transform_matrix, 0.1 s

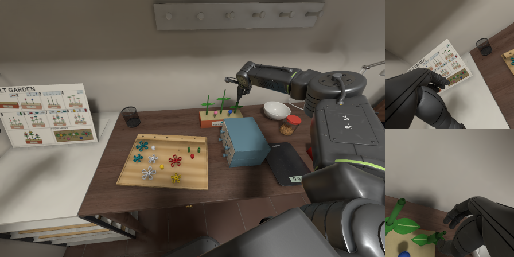R 642 -492 168, 0 -1 -100, 70 -71 1, 27, tips 13 20 104, 20 59 105, 6 59 105, -8 34 55, -18 33 50. L 459 336 353, 0 0 -100, -100 0 0, 81, tips 13 10 103, 18 -89 104, 3 -90 105, -11 -90 102, -24 -88 86. Base. Head -21 46. Camera 129 -29 593, 65 -25 -72, -35 -93 0
right matrix: 0.711 0.703 0.004 0.642 0.703 -0.711 -0.005 -0.492 -0.001 0.006 -1.000 0.168; gripper: 0.027; thumb: 0.013 0.020 0.104; index: 0.020 0.059 0.105; middle: 0.006 0.059 0.105; ring: -0.008 0.034 0.055; little: -0.018 0.033 0.050
left matrix: 0.001 -1.000 -0.002 0.459 -1.000 -0.001 -0.001 0.336 0.001 0.002 -1.000 0.353; gripper: 0.081; thumb: 0.013 0.010 0.103; index: 0.018 -0.089 0.104; middle: 0.003 -0.090 0.105; ring: -0.011 -0.090 0.102; little: -0.024 -0.088 0.086
base: 0.000 0.000 0.000
head: -0.363 0.800

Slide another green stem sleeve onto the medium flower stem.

right matrix: 0.654 0.756 0.003 0.631 0.756 -0.654 -0.005 -0.473 -0.002 0.005 -1.000 0.191
left matrix: 0.001 -1.000 -0.001 0.459 -1.000 -0.001 -0.001 0.336 0.001 0.001 -1.000 0.353
